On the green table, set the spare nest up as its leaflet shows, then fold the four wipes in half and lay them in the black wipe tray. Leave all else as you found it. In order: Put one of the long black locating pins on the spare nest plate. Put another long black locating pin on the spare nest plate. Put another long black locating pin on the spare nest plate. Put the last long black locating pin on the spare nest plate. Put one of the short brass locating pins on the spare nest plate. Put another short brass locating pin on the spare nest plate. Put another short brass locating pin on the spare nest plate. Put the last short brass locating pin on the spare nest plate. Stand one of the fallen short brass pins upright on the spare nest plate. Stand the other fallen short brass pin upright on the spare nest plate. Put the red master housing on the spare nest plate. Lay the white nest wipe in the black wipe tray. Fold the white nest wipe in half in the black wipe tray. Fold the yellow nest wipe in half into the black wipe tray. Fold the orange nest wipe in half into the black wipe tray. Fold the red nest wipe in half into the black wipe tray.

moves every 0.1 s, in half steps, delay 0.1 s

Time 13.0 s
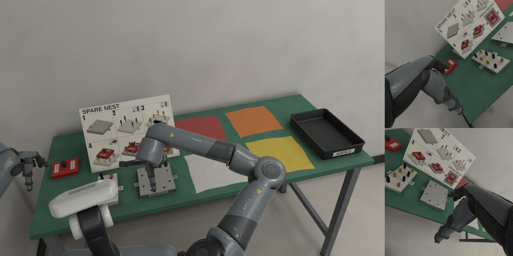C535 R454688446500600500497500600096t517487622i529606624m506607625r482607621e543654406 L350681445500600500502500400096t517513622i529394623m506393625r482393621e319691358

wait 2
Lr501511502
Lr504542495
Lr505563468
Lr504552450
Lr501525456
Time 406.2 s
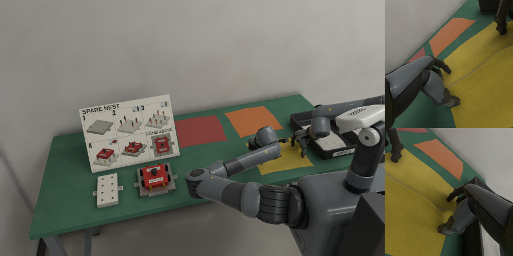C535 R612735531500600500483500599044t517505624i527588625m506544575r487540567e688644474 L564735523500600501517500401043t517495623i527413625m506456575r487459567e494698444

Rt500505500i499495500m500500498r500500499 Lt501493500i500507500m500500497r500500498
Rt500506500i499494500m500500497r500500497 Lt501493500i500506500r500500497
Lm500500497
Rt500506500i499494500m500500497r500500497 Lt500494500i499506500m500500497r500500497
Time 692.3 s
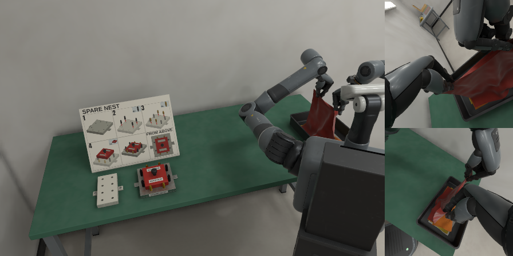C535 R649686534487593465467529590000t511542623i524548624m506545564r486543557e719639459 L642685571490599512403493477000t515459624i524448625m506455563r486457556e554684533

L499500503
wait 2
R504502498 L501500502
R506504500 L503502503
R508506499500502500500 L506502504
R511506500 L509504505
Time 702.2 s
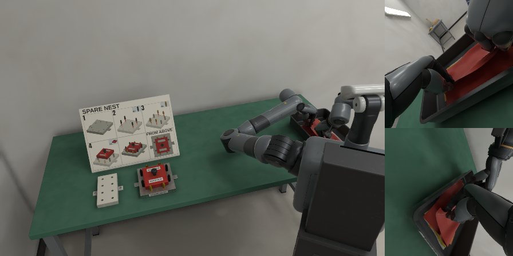C535 R643726532538593501454518587000t511543623i524549624m506545564r486543557e705636470 L635726569513599508404515477000t515459624i524448625m506455563r486457556e532708517

R498508496 L496508500497500503500
R498508496501498502500 L496508500497500503500
R498506496502496504500 L496506500497500503500
R500504496 L496504502
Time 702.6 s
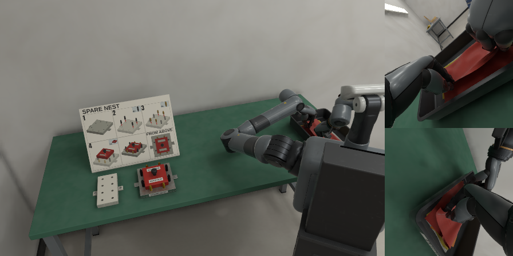C535 R643728532535594502452516586000t511543623i524549624m506545564r486543557e706637470 L634728569510599505404511476000t515459624i524448625m506455563r486457556e532707517

R501504497 L498504501
L498502501498500501500
R499502498498500501500
L499500503
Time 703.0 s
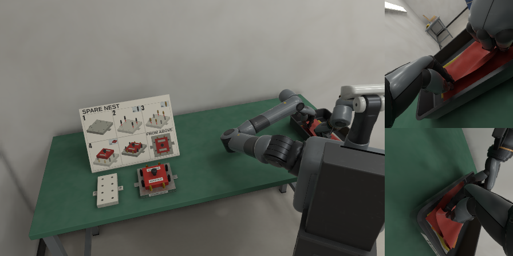C535 R642728532534594502451516586000t511543623i524549624m506545564r486543557e706638470 L634729569510599504403511476000t515459624i524448625m506455563r486457556e532707517

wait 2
Rt507513496 Lt503484494
Rt506509497i499491496m500500501r500499501 Lt503488496i499512495m500501501r500500501
R501500497t506496500i500504500m500499505r500499504 Lt502499498i500500498m500501505r500501505
Rt506484501i502517501m500499508r500497509 Lt501510500i501488501m500502508r500503507
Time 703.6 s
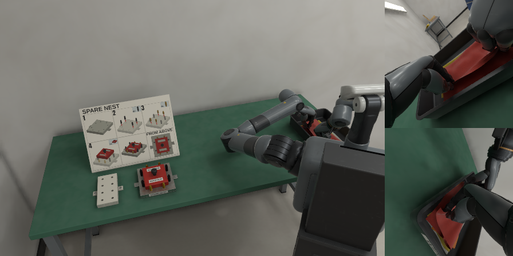C535 R642728532534594502451516586000t511543623i524549624m506545564r486543557e706638470 L634729569510599504403511476000t515459624i524448625m506455564r486458557e532707517

Rt506481501i502523502m500501507 Lt501513500i501488500m500500507r500501506
Rt505483500i502522499m500500506r500499506 Lt501513500i501488500m500500506r500500506
Rt501492500i501509499m500500504 Lt500506500i500495499m500500504r500500504
Rt500498500i500500499 Li500499500m500500503
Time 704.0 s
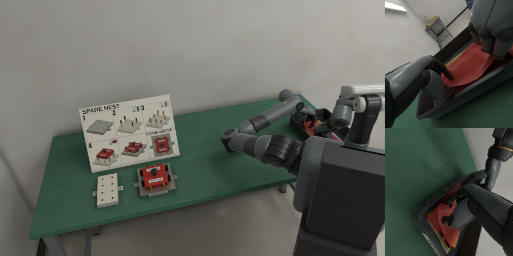C535 R642728532534594502451516586018t517524623i526571625m506544573r487540566e706638470 L634729569510599504403510476009t517471623i525436625m506456573r487459565e532707517

hold
hold
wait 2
R497498499
hold
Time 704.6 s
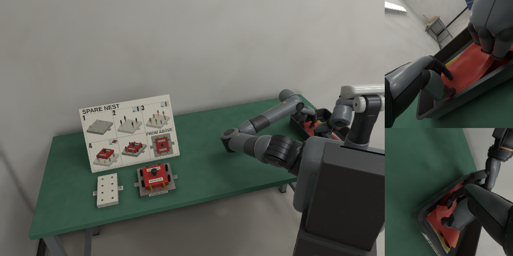C535 R642728532534594502451516586017t517523623i526569625m506544575r487540567e706637470 L634729569510599504403510476010t516472624i525436625m506456575r487460567e533707517

L500498500
hold
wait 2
R497498499
hold
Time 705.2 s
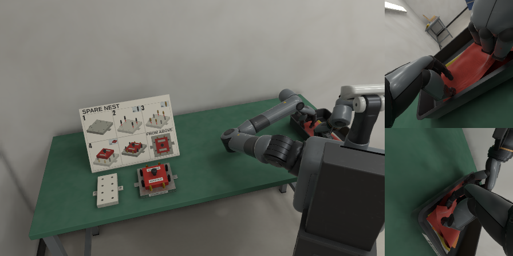C535 R642728532534594502451516586017t517523623i526569625m506544575r487540567e706637470 L634729569510599504403510476010t516472624i525436625m506456575r487460567e533707518

hold
hold
hold
R500498500501500502500 L500496500
R497494499 L500492500501500502500
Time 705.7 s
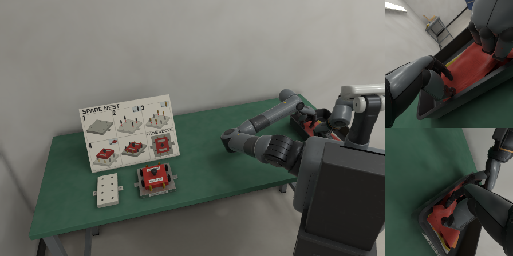C535 R642728532534594502451516586017t517523623i526569625m506544575r487540567e706637470 L634729569510599504403510476010t516472624i525436625m506456575r487460567e533707518

R495488498500502504500 L502488499
R495482498500502504500 L504482498500500504500
R495478498499502507500 L504476500498500505500
R497474499498504510500 L503474501498500505500
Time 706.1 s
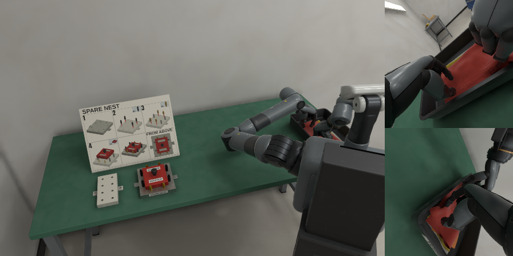C535 R641725531532595502452515586017t517523623i526569625m506544575r487540567e707637469 L634726569508600504403509476010t516472624i525436625m506456575r487460567e533706519

R500472500498506512500 L504472500498500505500
R502472499498506512500e513492484 L504470500498500505500
R504470498498506512500 L503470503
R504470500500506511500 L503470503499500503500
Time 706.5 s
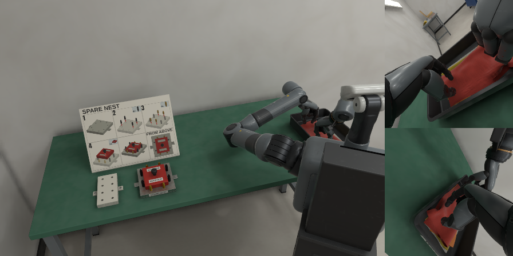C535 R640720531524597499454512588017t517523623i526569625m506544575r487540567e710636466 L635720569504600503403504476010t516472624i525436625m506456575r487460567e536703522

R504472500500506511500 L503470501498500505500
R506472500498508512500 L503472501
R506474500498506510500 L503476501497500503500
R504480500499504509500 L503480501
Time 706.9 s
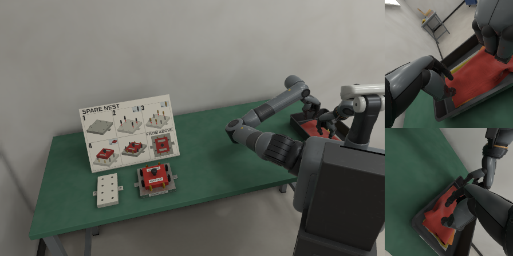C535 R641713531516599498457509590017t517523623i526569625m506544575r487540567e714635462 L635714570501600502403502476010t516472624i525436625m506456575r487460567e539699524

R504486500500504506500 L501484502
R502492499 L501492502
R500496500 L500496500
hold
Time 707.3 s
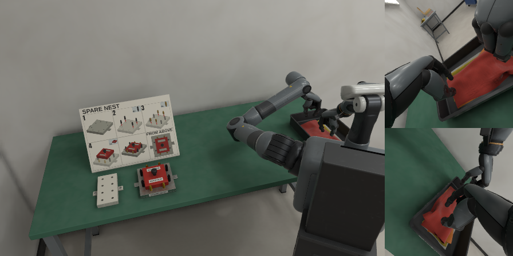C535 R642710531511599497459507591017t517523623i526569625m506544575r487540567e716636460 L636710570500600501403500476010t516472624i525436625m506456575r487460567e540698526

hold
hold
R500502500501502502500t500494500i501506500
R501504502t500489500i501512500
R501506502501504502500t500484500i502516500
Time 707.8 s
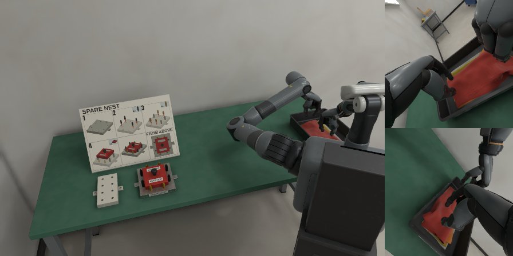C535 R642710531511599498460506591018t517523623i526570625m506544575r487540567e716636460 L636710570500600501403500476010t516472624i525436625m506456575r487460567e540698526

R500510504503506503500t500482500i502517500
R500514506504506505500t500486500i501513500
R499518507506506504500
R499520509506508504500
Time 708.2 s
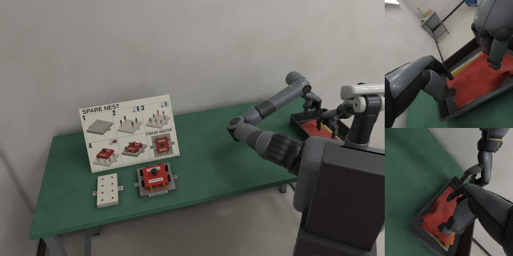C535 R642713532508600500464503593050t517502624i528591625m506544575r487540567e716636460 L635710570500600501403500476010t516472624i525436625m506456575r487460567e540698526

R499520509506510504500
R499522509507510506500
R499522509507510506500
R500522511507510506500e489498509
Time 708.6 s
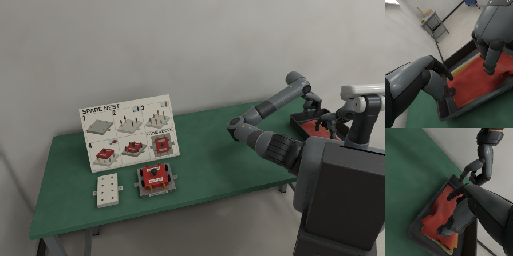C535 R641717534505600503470498595053t517500624i528593625m506544575r487540567e715637461 L635710570500600501403500476010t516472624i525436625m506456575r487460567e540698526

R500522511506510504500
R499522509506512504500
R499520509507510506500
R501520508507508506500
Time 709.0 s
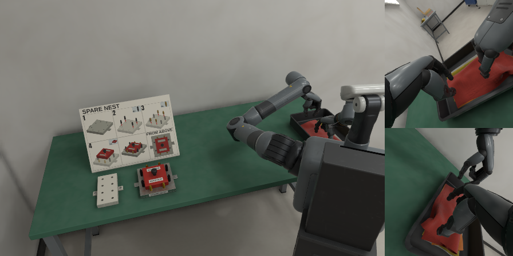C535 R641722537501600508479492597053t517500624i528593625m506544575r487540567e713637464 L635710570500600501403500476010t516472624i525436625m506456575r487460567e540698526

R501518508506508504500
R499514507505508502500
R498512505505506502500
R499508503503504501500
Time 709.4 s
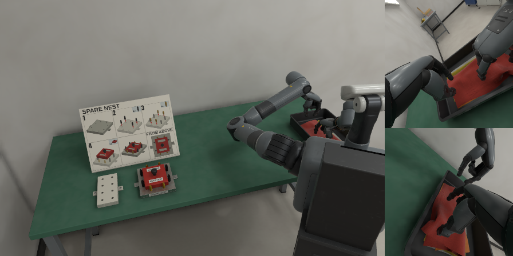C535 R641726539499599512484488598053t517500624i528593625m506544575r487540567e712639466 L636710570500600501403500476010t516472624i525436625m506456575r487460567e540698526

R501504502501502502500
hold
hold
R500500500
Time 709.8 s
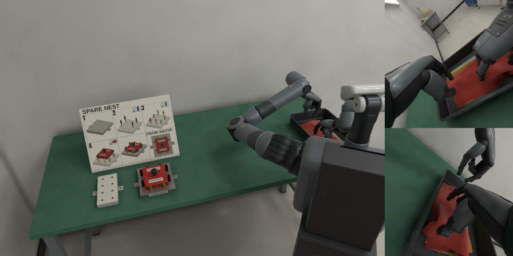C535 R641727539498599513486486598053t517500624i528593625m506544575r487540567e712640467 L636710570500600501403500476010t516472624i525436625m506456575r487460567e540698526

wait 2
R500502500
R499504498
R499506498
R499510498
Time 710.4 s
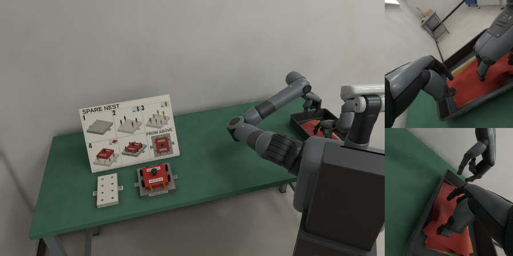C535 R641728539498599514486486598053t517500624i528593625m506544575r487540567e712640467 L636710570500600501403500476010t516472624i525436625m506456575r487460567e540698526

R497510499
R497510499
R500508500
R499506498
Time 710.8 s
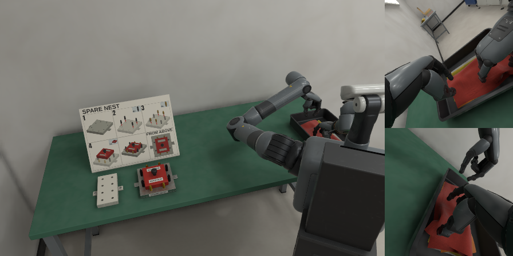C535 R641730539498599514486486598053t517500624i528593625m506544575r487540567e712641468 L635710570500600501403500476010t516472624i525436625m506456575r487460567e540698526

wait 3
R500500500
R502502499
R502504499
R502504499
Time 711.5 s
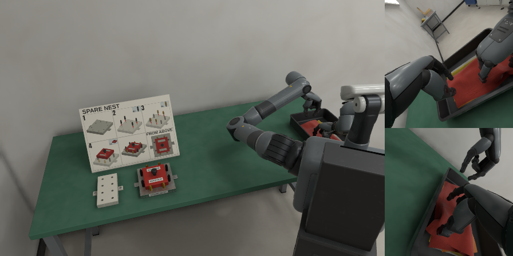C535 R641730539498599514486486598053t517500624i528593625m506544575r487540567e712642468 L635710570500600501403500476010t516472624i525436625m506456575r487460567e540698526

R503502497
R505502496
R505500496
R506500493
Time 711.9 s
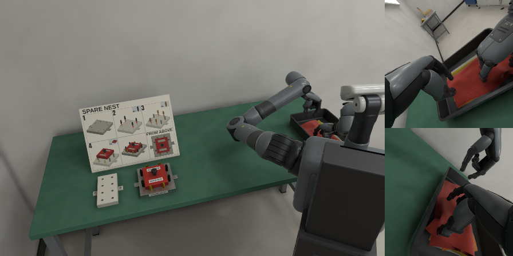C535 R641731539498599514486486598053t517500624i528593625m506544575r487540567e713642468 L635710570500600501403500476010t516472624i525436625m506456575r487460567e540698526

R506500493
R506500493
R505500496
R505500496
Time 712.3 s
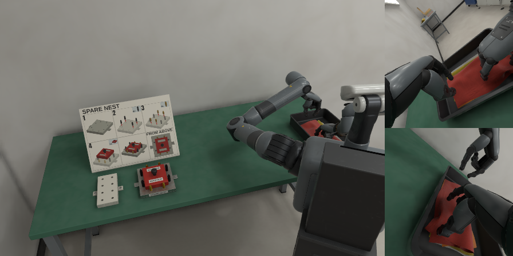C535 R642731537498599514486486598052t517500624i528593625m506544575r487540567e713642467 L635710570500600501403500476010t516472624i525436625m506456575r487460567e540698526

hold
hold
hold
R501500497
R503500497
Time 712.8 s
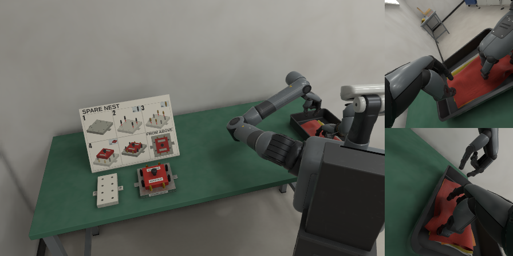C535 R643731537498599514486486598052t517500624i528593625m506544575r487540567e714642466 L635710570500600501403500476010t516472624i525436625m506456575r487460567e540698526

R505498496
R505498496
R507500495
R507500495
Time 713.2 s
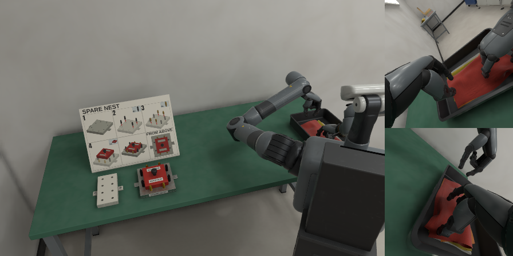C535 R644731536498599514486486598052t517500624i528593625m506544575r487540567e715642465 L635710570500600501403500476010t516472624i525436625m506456575r487460567e540698526

R507500495
R507500495
hold
R504500498
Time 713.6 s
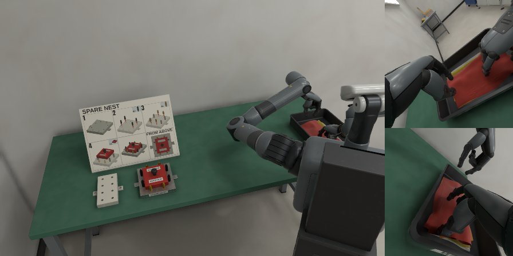C535 R646731535498599514486486598052t517500624i528593625m506544575r487540567e716641464 L636710570500600501403500476010t516472624i525436625m506456575r487460567e540698526

R502500499e496494500
hold
hold
hold
